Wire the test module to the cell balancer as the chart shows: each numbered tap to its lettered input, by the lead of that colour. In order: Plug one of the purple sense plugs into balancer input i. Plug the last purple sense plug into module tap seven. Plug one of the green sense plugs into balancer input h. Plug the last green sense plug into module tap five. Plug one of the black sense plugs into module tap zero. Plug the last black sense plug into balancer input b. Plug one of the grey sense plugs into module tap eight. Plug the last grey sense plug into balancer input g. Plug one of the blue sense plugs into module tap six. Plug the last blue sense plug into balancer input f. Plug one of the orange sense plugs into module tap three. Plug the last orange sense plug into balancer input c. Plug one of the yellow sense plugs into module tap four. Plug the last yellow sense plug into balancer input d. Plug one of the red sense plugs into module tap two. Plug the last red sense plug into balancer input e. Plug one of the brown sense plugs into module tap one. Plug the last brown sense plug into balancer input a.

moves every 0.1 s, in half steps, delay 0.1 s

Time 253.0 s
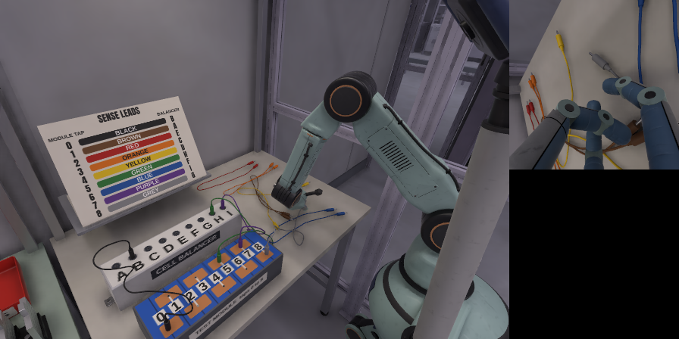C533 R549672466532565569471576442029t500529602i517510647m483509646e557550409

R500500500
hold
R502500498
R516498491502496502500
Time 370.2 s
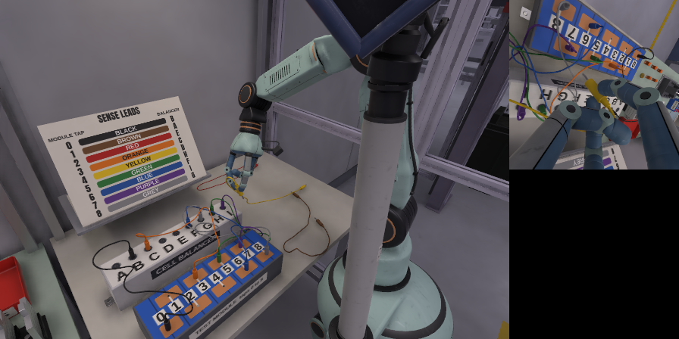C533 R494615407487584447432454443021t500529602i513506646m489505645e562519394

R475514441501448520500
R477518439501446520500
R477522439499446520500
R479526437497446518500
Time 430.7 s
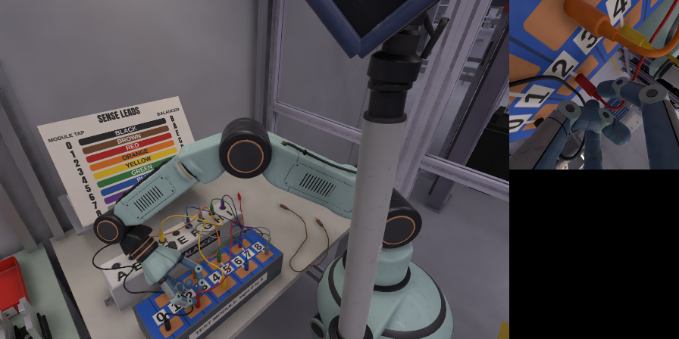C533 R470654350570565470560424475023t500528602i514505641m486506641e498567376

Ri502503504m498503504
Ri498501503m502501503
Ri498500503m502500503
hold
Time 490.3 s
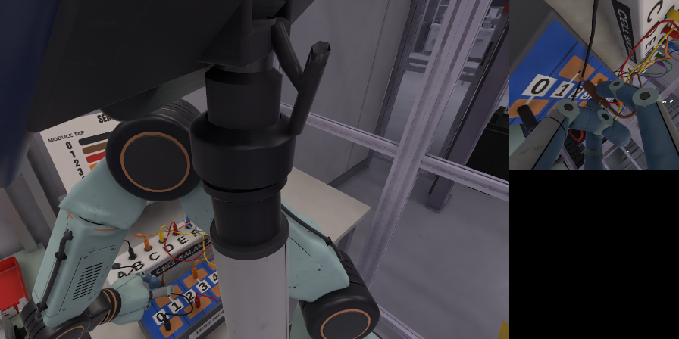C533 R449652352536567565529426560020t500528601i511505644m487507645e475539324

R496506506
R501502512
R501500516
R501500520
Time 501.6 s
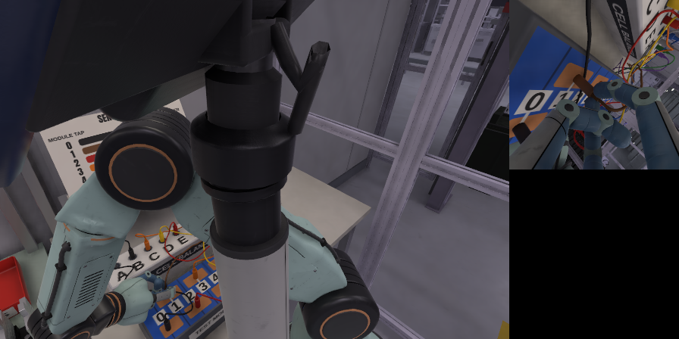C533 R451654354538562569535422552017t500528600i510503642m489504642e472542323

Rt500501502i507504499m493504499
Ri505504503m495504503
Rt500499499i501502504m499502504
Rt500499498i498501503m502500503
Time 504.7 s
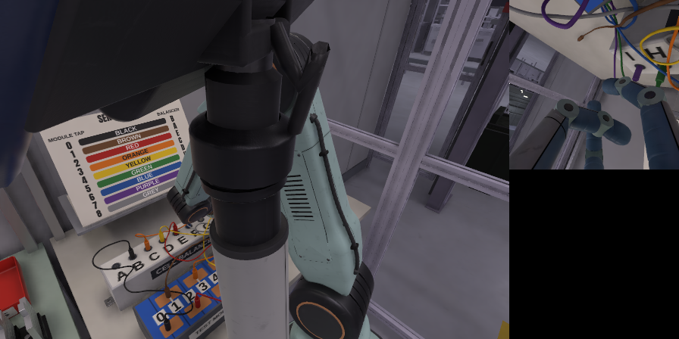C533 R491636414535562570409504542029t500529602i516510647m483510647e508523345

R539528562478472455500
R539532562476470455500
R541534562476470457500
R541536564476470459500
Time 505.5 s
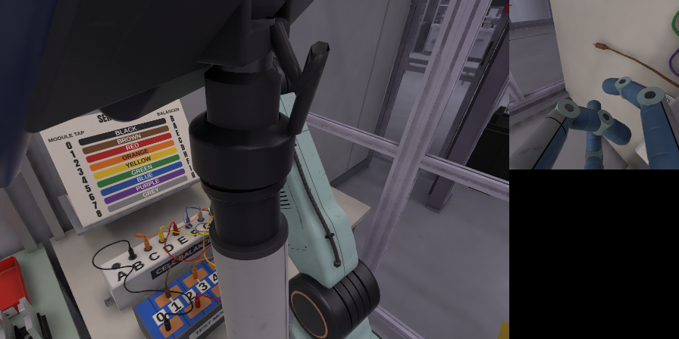C533 R509651441544562565426566486029t500529602i516510647m483510647e503533366

R545570570470466461500
R543578566470468463500
R532576549475476473500
R519564529483486485500
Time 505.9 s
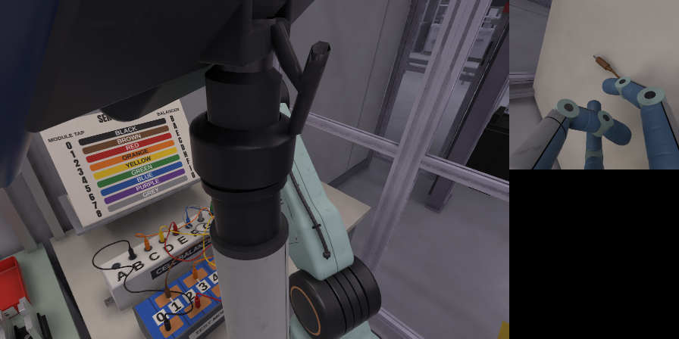C533 R519666456547563561454577456029t500529602i516510647m483510647e503545382

R509538512494494492500
R502514504
R500502500500498500500
hold
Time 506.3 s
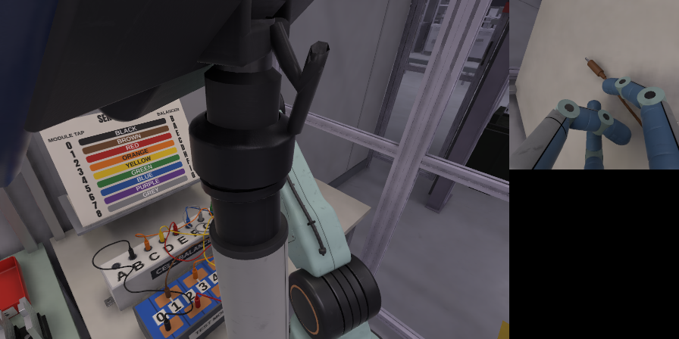C533 R521672458548564560460577450029t500529602i516510647m483510647e502552389

hold
R508504508
R517506517
R523512525
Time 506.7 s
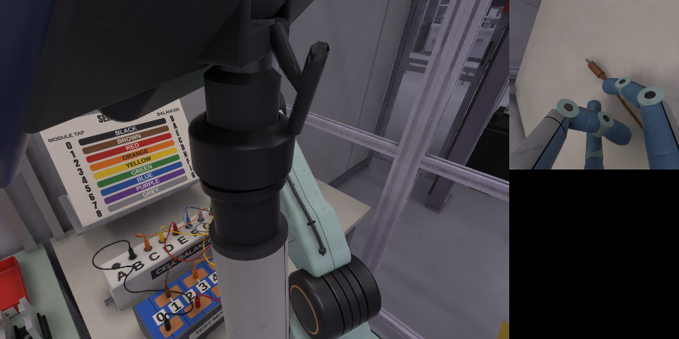C533 R522673459547564560460577449029t500529602i516510647m483510647e503553389

R525516527
R525524525
R521528523
R515530513
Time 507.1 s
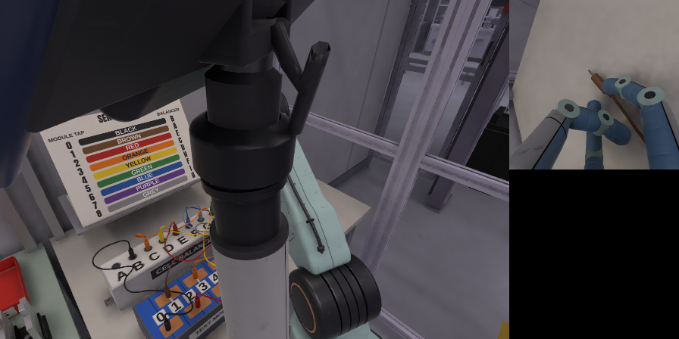C533 R527677465547564560460577449029t500529602i516510647m483510647e506556394

R506524508500498500500
R502514502
hold
Ri501504500m500503500
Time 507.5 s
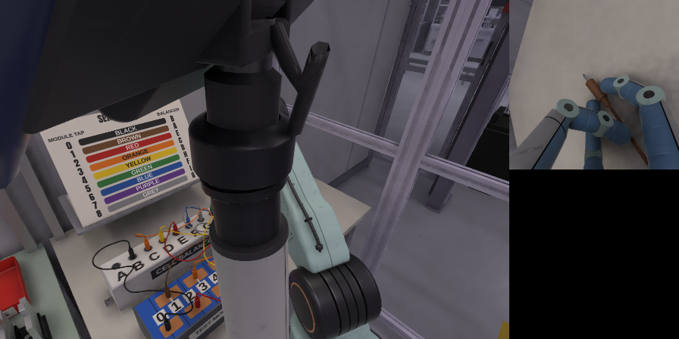C533 R528681466547564561461577449027t500529602i516507646m484508646e506560397

Ri502506501m500505501
Ri491499500m509499500
Ri485494492m514495494
Ri486494492m512495494
Ri490498494m508499495
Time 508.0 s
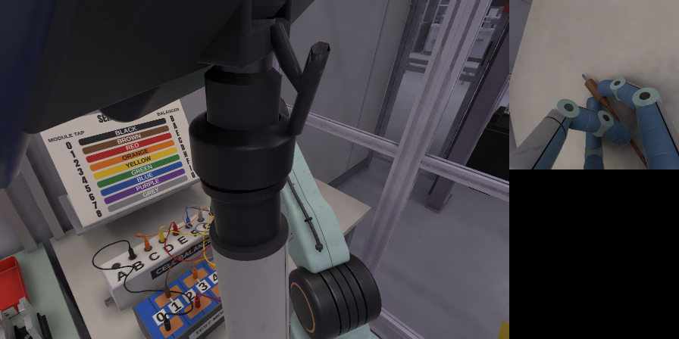C533 R528681466547564560461577449020t500529602i511505645m488506646e506560397

Ri492502497m508501497
Ri493503498
Rt500500499m509499496
hold
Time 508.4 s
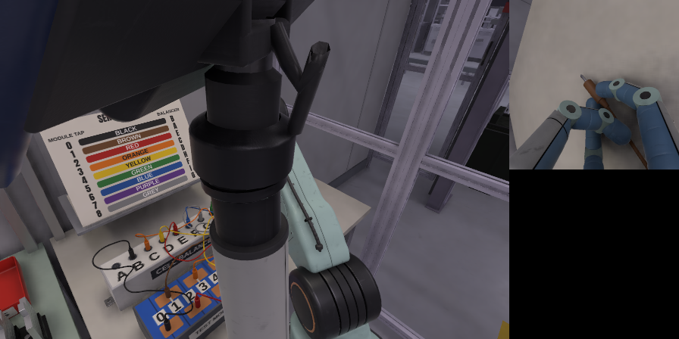C533 R529681466547564560461577449021t500529602i511505644m487506645e506561397

hold
hold
R500468500504500502500
R500432498508502504500
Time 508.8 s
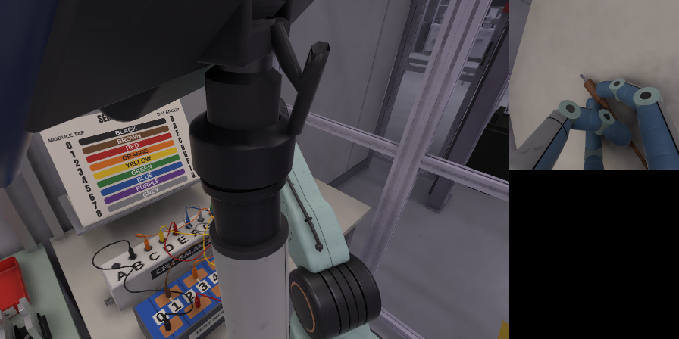C533 R529681466547564561460577449021t500529601i511505644m487506645e506561397

R496402490514506509500
R491388482521512517500
R483384475529522527500
R477390467534528537500
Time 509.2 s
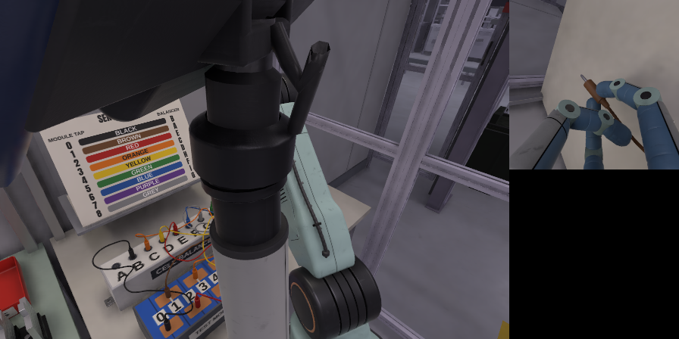C533 R527658464545560566449578463021t500529601i511505644m487506645e509546386

R468400459534530541500
R464410454532530543500
R460422450528528545500
R456432446528526547500
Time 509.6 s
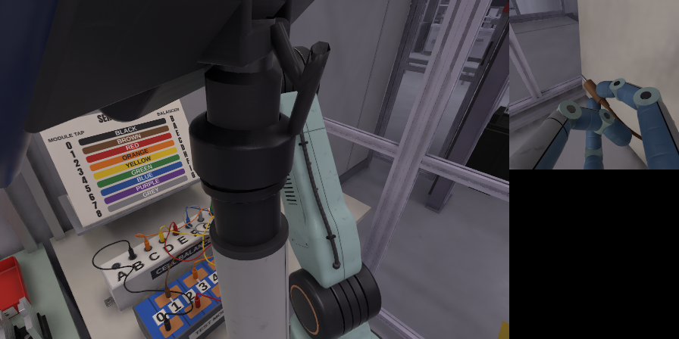C533 R520637454541557571422563495021t500529601i511505644m487506645e512531368

R452440444526524547500
R447448442524522549500
R443454440522522551500
R441458441520522553500
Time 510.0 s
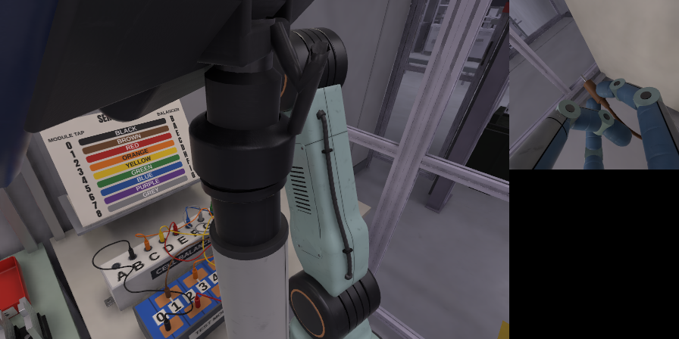C533 R509624442534555576406529520021t500529601i511505644m487506645e516522351

R439464441518520555500
R439470441514520555500
R437474439512520556500
R435476439508518556500
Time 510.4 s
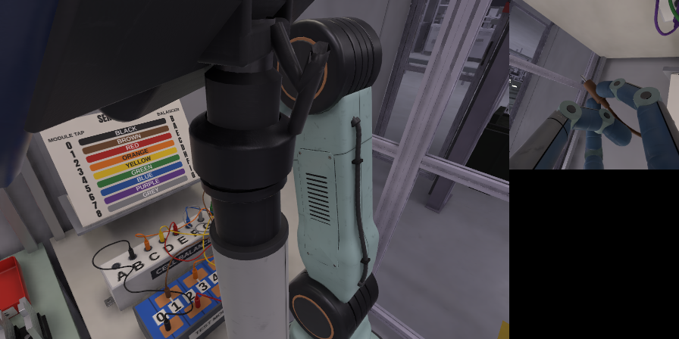C533 R496617429523556579408487536021t500529601i511505644m487506645e523518339

R431480437507518558500
R431484437502520556500
R425488435498520556500
R421492433497520558500
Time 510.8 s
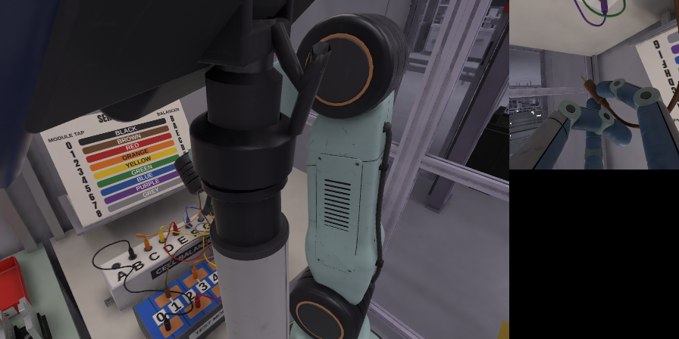C533 R480612415510559580428449547021t500529601i511505644m487507645e528517333

R417496434494520556500
R409500430490520556500
R403506428486522555500
R399512426484524551500
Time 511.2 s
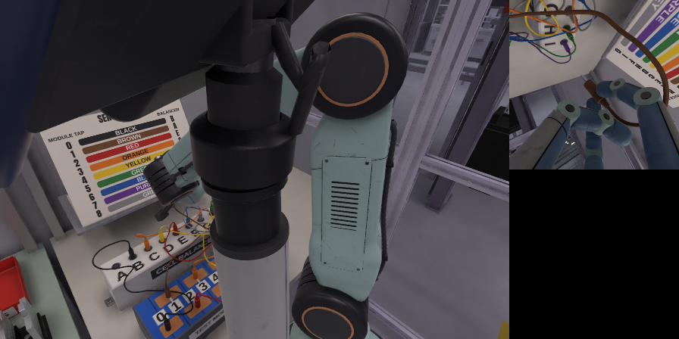C533 R462612400496564577463428558021t500529601i511505644m487507645e529517332

R397518428484522545500
R395526433486520537500
R395536437487514527500
R393548441489504515500
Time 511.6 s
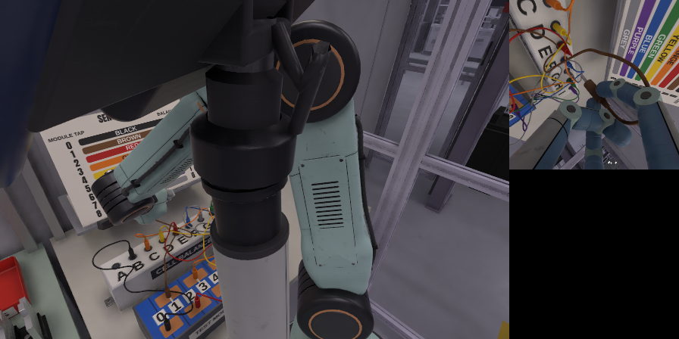C533 R439616385488569572496428569021t500529601i511505644m487507645e517519334

R398560448492496504500
R404572460498492496500
R417592472498492490500
R433604481497492486500
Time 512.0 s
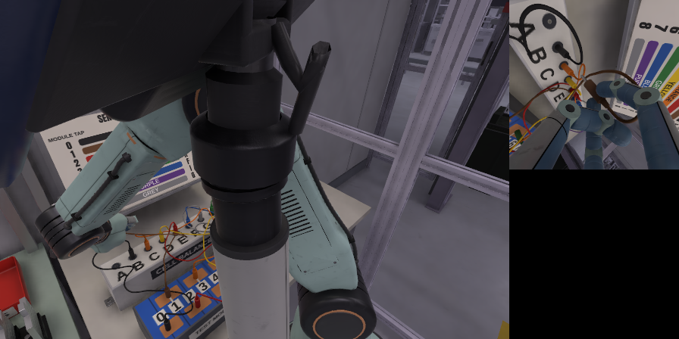C533 R418630375487572569496431572021t500529601i511505644m487507645e495526333

R458596490499494486500
R480576497500498490500
R492542500
R498516500500498498500
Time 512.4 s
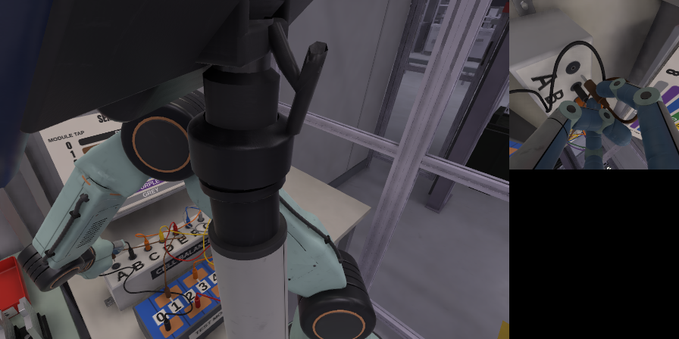C533 R411648374492573568489432572021t500529601i511505644m487507645e477539333

hold
R500500500
hold
R500500500
R502502496500502502500
R502504494500504504500
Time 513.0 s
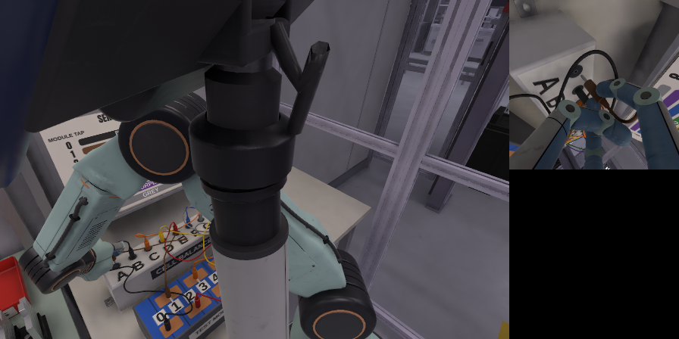C533 R411649374492573568488432572021t500529601i511505644m487507645e475540333

R502504496
R500502498
hold
hold
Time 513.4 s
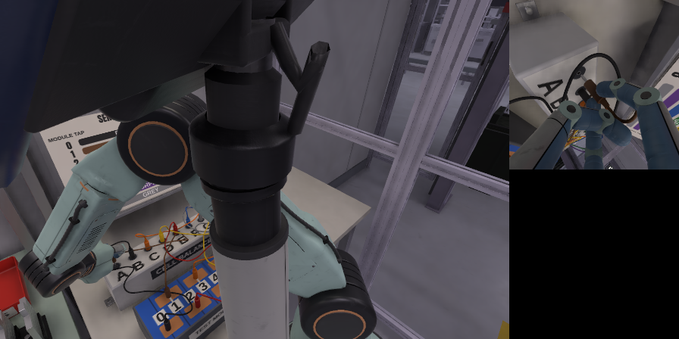C533 R411649373492573568490432572021t500529601i511505644m487507645e475540333

R500504500
R502508500
R502512500
R500512500
R500514500
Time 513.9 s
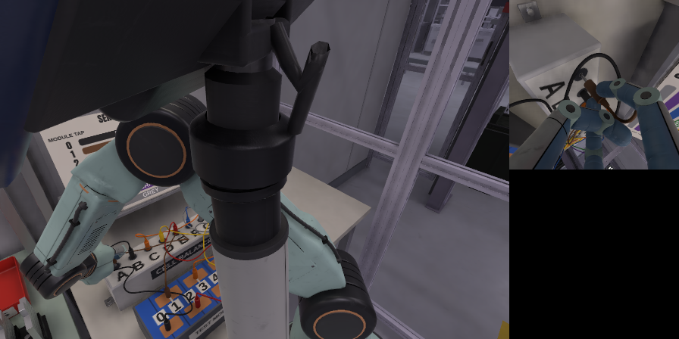C533 R411651373492573568490432572021t500529601i511505644m487507645e474541333

R500516500
R500514500
R500510502
hold
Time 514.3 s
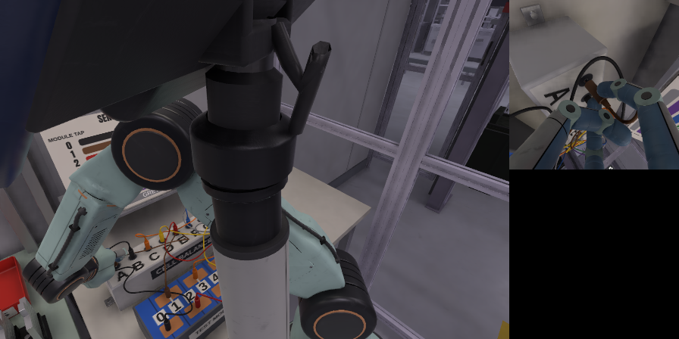C533 R411653373492573568490432572021t500529601i511506644m487508645e473542333

hold
hold
Rt500499499i507504499m495503500
Rm492504500
R500502500i507504499m493504499
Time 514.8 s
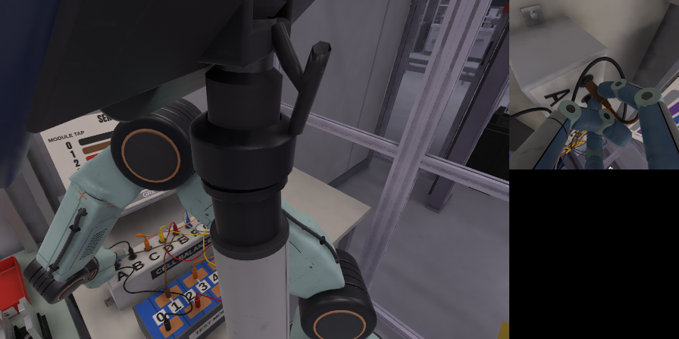C533 R411654373491573568490431572023t500528601i512507644m487508645e473542333

Rt500500501i506503501m496502500
Ri501500502m501499501
Rt500501502i498499503
Rm503498501
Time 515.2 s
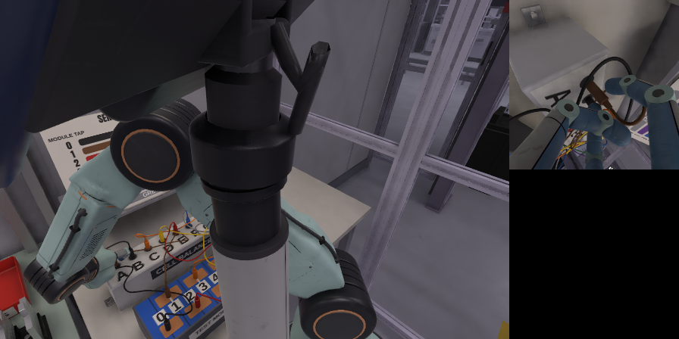C533 R411654373492573568490432572032t500528601i519511644m481511645e472542333

Rt500500501
Rm501499501
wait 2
R500494502
R500486502
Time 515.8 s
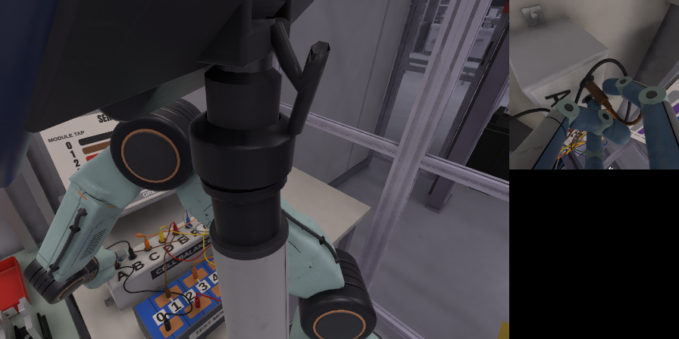C533 R411654373492573568490432572029t500528603i517510646m483510647e473542333

R500482502
R500484502
R502490500
hold
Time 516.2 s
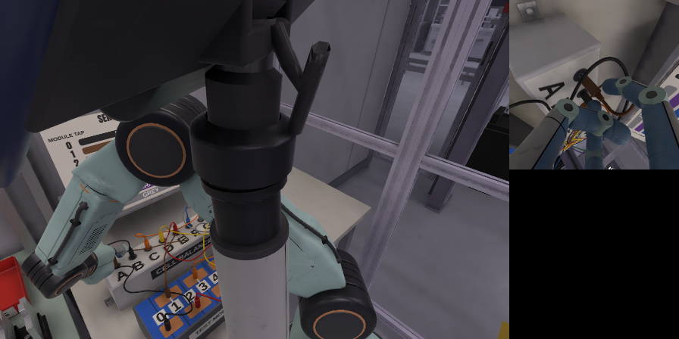C533 R411650373491573568490432572029t500528602i517510646m483510647e474541333

R500500500
hold
Ri493496501m508495500
Ri486491492m515491492
Ri486491492m515491492
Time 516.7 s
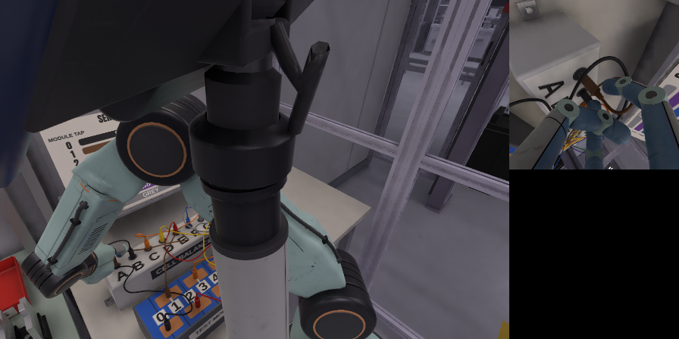C533 R411650373492573568490432572027t500528603i516509647m485509647e475540333

Ri486492491m514492491
Ri485494490m515494490
Ri485496490m516495490
Rt500500498i485496491m515496491
